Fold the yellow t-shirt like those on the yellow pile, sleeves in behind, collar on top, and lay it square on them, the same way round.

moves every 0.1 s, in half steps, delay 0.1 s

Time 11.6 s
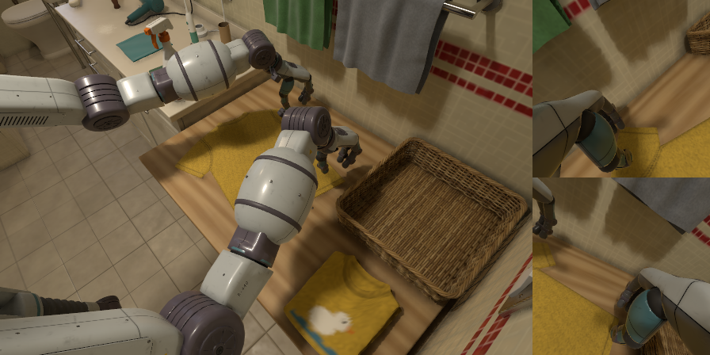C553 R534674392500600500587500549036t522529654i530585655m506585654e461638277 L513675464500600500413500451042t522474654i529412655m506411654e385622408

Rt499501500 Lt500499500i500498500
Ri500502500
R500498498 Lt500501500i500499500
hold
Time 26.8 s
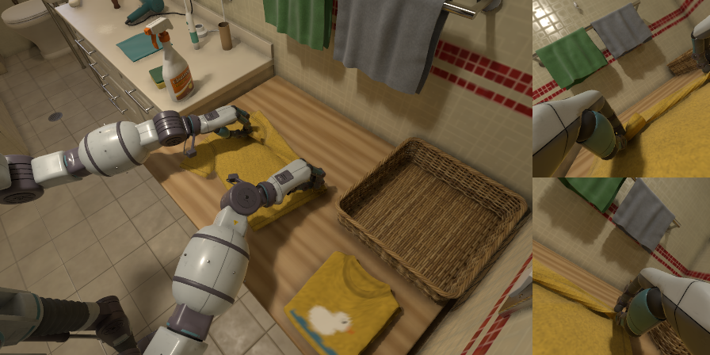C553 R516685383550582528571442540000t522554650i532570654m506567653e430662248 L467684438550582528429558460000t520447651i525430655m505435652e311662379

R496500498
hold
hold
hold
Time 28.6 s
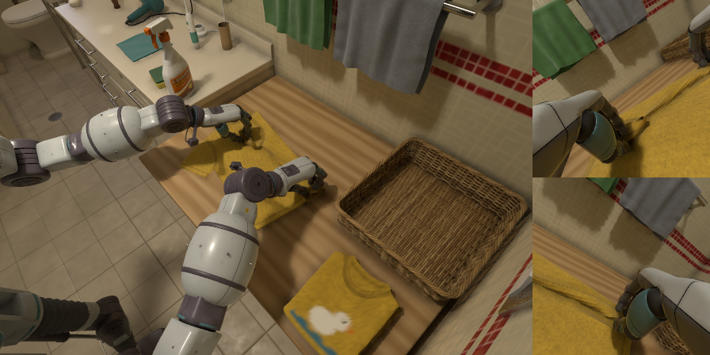C553 R514686381529594516582467547012t522542653i530575654m506575654e440657251 L465684437528595517418533453013t521459653i530425655m506425655e316656393

R500500500490500518500t500492500i500503500m500503500 L500500498488502518500t500504500i500498500m500498500
R502498500490500518500t500489500i500505500m500505500 L502498500488502518500t500507500i500495500m500495500
R502498502490500518500t499489500m500505500 L502498502490500518500t501508500i500495500m500495500
R502498502488500518500t499492500 L502496502490500518500t501508500
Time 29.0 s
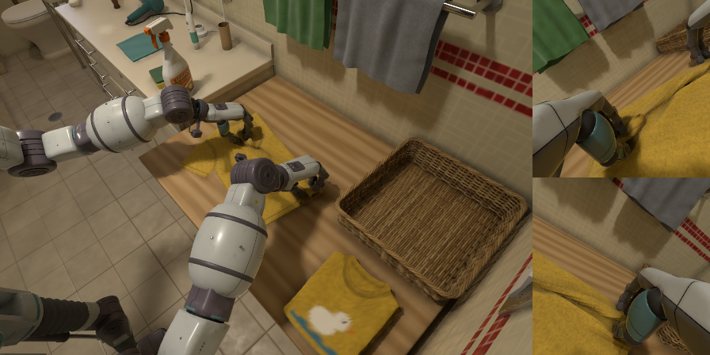C553 R514686381517598509585481549027t521533652i530580654m506580654e443655254 L464685437517598509415519451023t521465653i530421655m506421655e321653398

R502498502492500514500t500495501e522484518 L502498500492500514500m500498500
Rt500500501m500499500 Lt500503500
Rt501511499i500495499m500497499 L500500500t500498500
Rt502520496i500490497m500494498 Lt500497500
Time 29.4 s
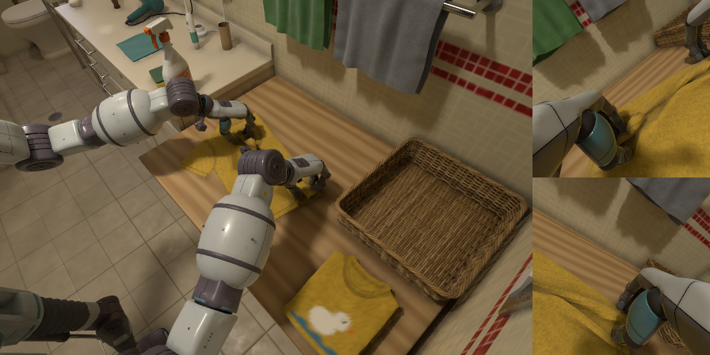C553 R514686381510599506586488549029t521531653i530580654m506580654e446653257 L464685437510599506414512451029t522469653i530419655m506419654e324652400

R500498500500500500500t502523495i500487497m500493498 Lt500498500i500502500m500501500
Rt501513497i500492498 Lt500495499i500505499m500502499
Rt500502500i500498500m500498500 Lt500492498i500507498m500504499
Rt499497501i500501501m500499501 Lt500494499i500505499
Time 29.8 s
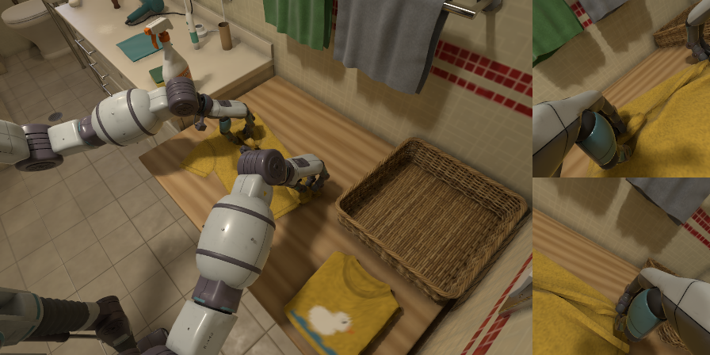C553 R514686381510599506586488549002t523549650i530570652m506574652e446653257 L464684437510599506414512451021t522464652i530424654m506421654e324652400

Rt499495502 Lt500497500i500502500m500501500
Rt499495502i500502501m500500501 Lt499504502i500493501m500496501
Rt500496502 Li500493501m500496501
Ri500501501m500500501
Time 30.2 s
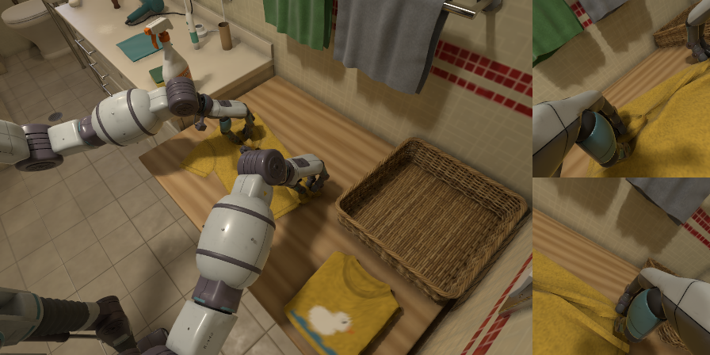C553 R514686381510599506586488549009t522543652i530572653m506574654e446653257 L464684437510599506414512451023t521464653i530421654m506420654e324652400

Rt500498501
R500500500498500502500m500499500 L500500500498500502500
R502496502494502512500 L500496502494500512500
R504492504488502522500m500499500 L502492502488502522500
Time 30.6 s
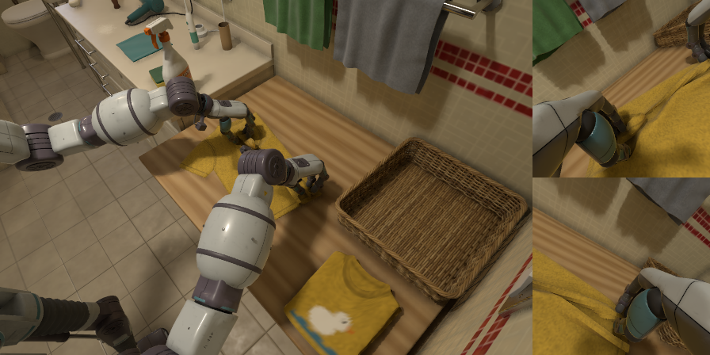C553 R513686381508600504587491549011t522541653i530572654m506573654e447652258 L464684437508600505414509451026t521465654i530419655m506419654e325651401

R504492502482500530500 L502492502482502530500
R502494500482500530500t500499500 L500496500480502530500
R496496498484500528500 L496494498484500528500
R490494496486500524500i500500501 L492494494486500524500
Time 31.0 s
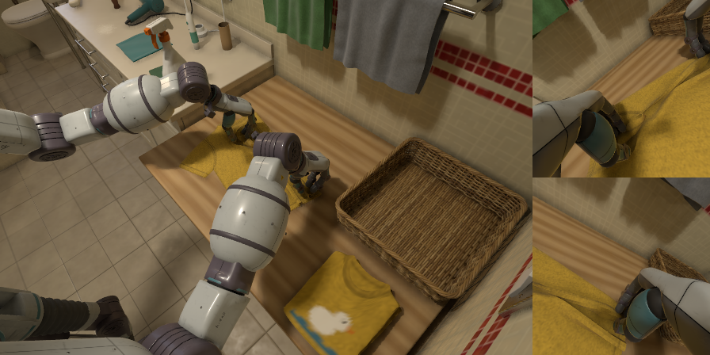C553 R513685381488599493586514549011t521541653i530572654m506573654e452648266 L463683436488599493414486451026t521465654i530419655m506419654e336646406

R488494492490500518500 L488494492490500518500
R486496490492500512500t500499500i500504500m500504500 L484498490494500512500
R484498490t500496500i500507500m500507500 L482498490498500506500
R504498504502500498500t500494500i500508500m500508500 L504500502500500498500
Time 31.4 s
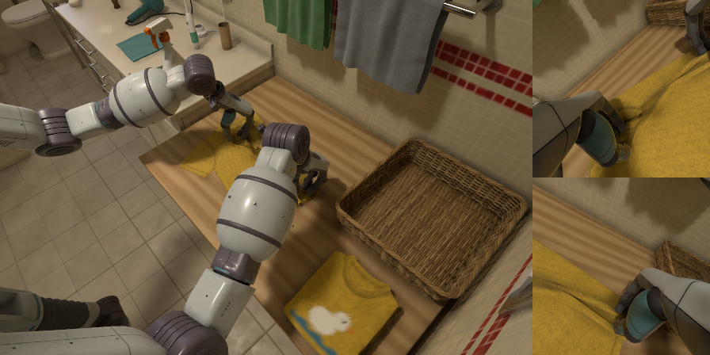C553 R510684379479597488585524548016t521539653i530575654m506576654e453646269 L460682434479597489415476452026t521465654i530419655m506419654e338645407

hold
hold
R500502500
hold
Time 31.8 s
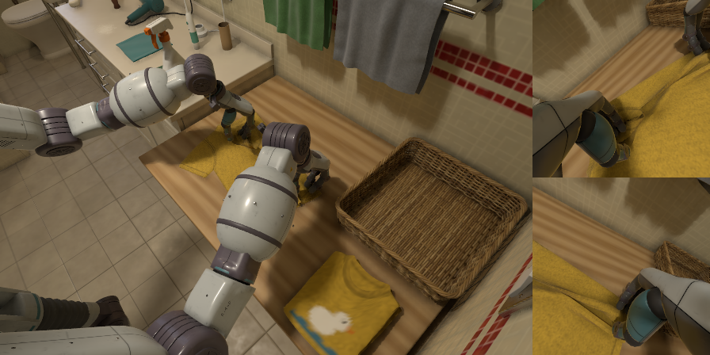C553 R511684380480597489585523548026t521535653i530581655m506581654e453646269 L461682435481597489415478452026t521465654i530419655m506419654e339645407

hold
hold
hold
R496502496498500502500 L494502496500500502500t500499500i500501500m500501500
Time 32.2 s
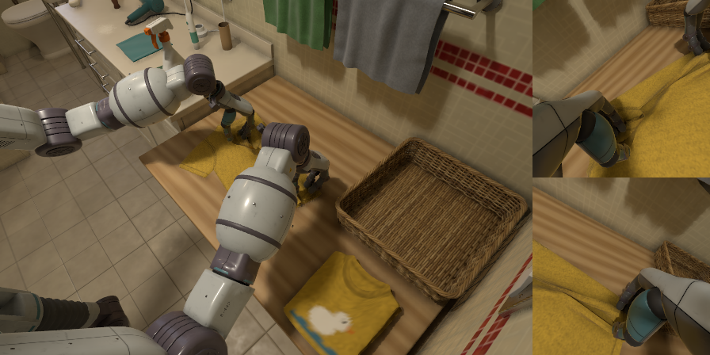C553 R511684379480597489585522548026t521535653i530581655m506581654e453646269 L461682435481598489415478452026t521465654i530419655m506419654e339645407

R490502494 L488500492500500504500
R486500492498500502500 L482500490
R484500490 L480498488
R484498490 L478498488
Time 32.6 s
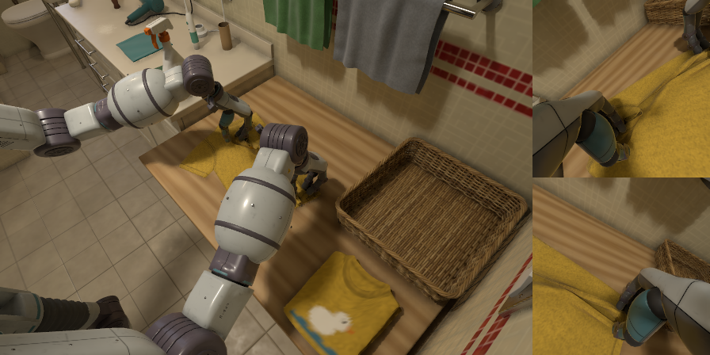C553 R508684378479597488585524548026t521535653i530581655m506581654e452647268 L458682434479597489415477452024t521464654i530420655m506420654e336646407

R484500490 L478496488
R486494492 L478496488
R486490492 L478494488
R486484492500500498500 L478492488500500500500
